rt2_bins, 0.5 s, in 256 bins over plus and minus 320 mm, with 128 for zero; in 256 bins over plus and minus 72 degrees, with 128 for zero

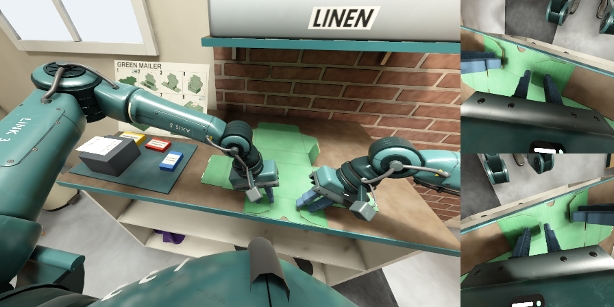R 357 -151 29, -1 41 -91, 3 91 41, 28. L 360 -39 28, -1 -40 -92, 2 92 -40, 28. Base. Head 10 42. Camera 112 14 407, 73 13 -67, 17 -99 0

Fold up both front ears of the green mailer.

0 128 129 144 121 128 128 191 128 127 144 135 128 128 190 128 128 128 128 128
